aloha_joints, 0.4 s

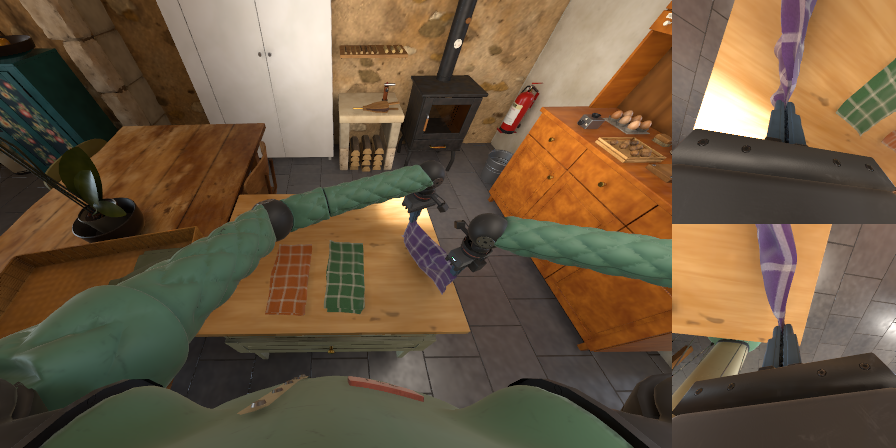R joints 60 77 -90 132 64 -73 37, 491 -386 948, 0 0 -100, 36 -93 0, 2. L joints 59 -3 -77 75 56 -95 -85, 716 -301 944, 0 0 -100, -36 93 0, 2. Torso joints 855. Base. Head 0 50. Camera 140 -9 1609, 64 0 -77, 0 -100 -1
[1.036, -0.058, -1.346, 1.316, 0.984, -1.651, -1.486, 0.02, 1.040, 1.349, -1.572, 2.295, 1.114, -1.275, 0.647, 0.02, 0.855, 0.000, 0.000, 0.000, -0.002, 0.872]

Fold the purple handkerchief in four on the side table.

[1.067, -0.131, -1.403, 1.261, 1.015, -1.613, -1.705, 0.00, 1.018, 1.384, -1.609, 2.386, 1.056, -1.269, 0.983, 0.00, 0.854, 0.000, 0.000, 0.000, -0.002, 0.872]
